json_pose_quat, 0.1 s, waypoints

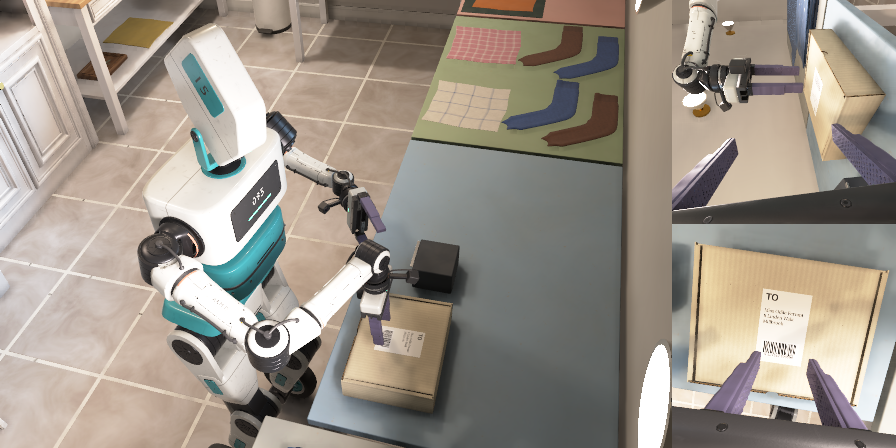R 456 -14 118, 5 4 -100, 19 -98 -3, 63. L 356 192 167, 73 -69 -6, -10 -2 -99, 128. Base. Camera 890 -931 1452, -36 62 -69, 89 44 -7
{"right": {"position": [0.456, -0.014, 0.118], "rotation": [0.017, -0.995, -0.093, -0.025], "gripper": 0.063}, "left": {"position": [0.356, 0.192, 0.167], "rotation": [0.245, -0.316, 0.655, -0.641], "gripper": 0.128}, "base": [0.000, 0.000, 0.000]}

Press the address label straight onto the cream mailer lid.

{"right": {"position": [0.453, -0.023, 0.136], "rotation": [0.002, -0.996, -0.093, -0.008], "gripper": 0.074}}
